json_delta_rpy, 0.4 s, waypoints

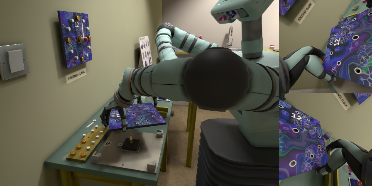R 442 -60 104, 0 0 -100, 89 -46 0, 62, tips 9 1 104, 15 78 105, 4 73 105. L 542 134 104, 0 0 -100, -89 45 1, 63, tips 9 -1 104, 16 -78 105, 3 -74 105. Base. Camera 399 702 430, 9 -94 -34, -100 -10 -1

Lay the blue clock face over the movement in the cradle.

{"right": {"position": {"x": -26.1, "y": 70.8, "z": -11.5}, "rotation": {"roll": 0.1, "pitch": -0.1, "yaw": -18.1}, "grip": 0.58, "thumb": {"thumb_x": 4.7, "thumb_y": 3.8, "thumb_z": 1.1}, "index": {"index_x": 1.8, "index_y": -4.1, "index_z": 0.1}, "middle": {"middle_x": 0.0, "middle_y": -0.6, "middle_z": 0.0}}, "left": {"position": {"x": 27.4, "y": 26.2, "z": -12.6}, "rotation": {"roll": -0.5, "pitch": -0.4, "yaw": -18.3}, "grip": 0.50, "thumb": {"thumb_x": 5.5, "thumb_y": -17.1, "thumb_z": -0.4}, "index": {"index_x": 1.4, "index_y": 11.9, "index_z": -0.2}, "middle": {"middle_x": 0.0, "middle_y": 5.0, "middle_z": -1.0}}, "base": {"forward": 0.0, "left": -0.1, "turn_left": 0.0}}
